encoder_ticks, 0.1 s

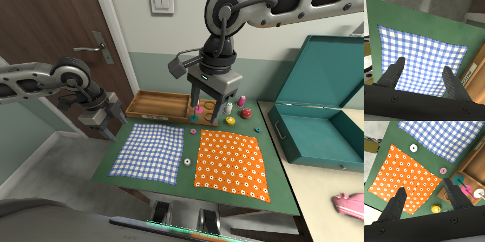R joints 121 18 -108 105 -61 75 -57, 364 -13 1000, -3 3 -100, 70 72 0, 69. L joints 88 76 -93 128 -90 82 -37, 332 270 893, 0 -10 -100, 100 2 0, 69. Torso joints 371. Base. Head 9 50. Camera 116 12 1239, 64 10 -76, 15 -99 0
3420,2248,825,3242,1357,2900,1400,69,3044,2914,994,3508,1022,2980,1627,69,371,0,0,2048,2147,2615

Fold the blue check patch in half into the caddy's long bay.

3408,2213,796,3248,1344,2844,1520,66,3039,2914,992,3508,1016,2974,1627,66,370,0,0,2048,2147,2615
